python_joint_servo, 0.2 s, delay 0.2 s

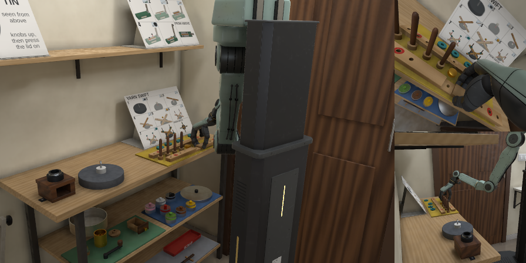R joints 39 21 88 28 -85 -48, 593 -279 851, 0 0 -100, 98 22 0, 28, tips 20 33 148, 30 80 150, 8 80 150, -13 50 70. Torso joints 660. Base. Camera -822 855 1504, 75 -59 -30, -61 -79 2
arm.servo_j([0.686, 0.360, 1.537, 0.497, -1.476, -0.845])
arm.gripper.move(0.028)
arm.move_thumb(0.020, 0.033, 0.148)
arm.move_index(0.030, 0.080, 0.150)
arm.move_middle(0.008, 0.080, 0.150)
arm.move_ring(-0.013, 0.050, 0.070)
torso.move(0.660)
base.move(0.000, 0.000, 0.000)

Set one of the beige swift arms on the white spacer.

arm.servo_j([0.686, 0.398, 1.644, 0.495, -1.604, -0.776])
arm.gripper.move(0.013)
arm.move_thumb(0.023, 0.067, 0.136)
arm.move_index(0.029, 0.064, 0.145)
arm.move_middle(0.007, 0.063, 0.143)
arm.move_ring(-0.013, 0.051, 0.068)
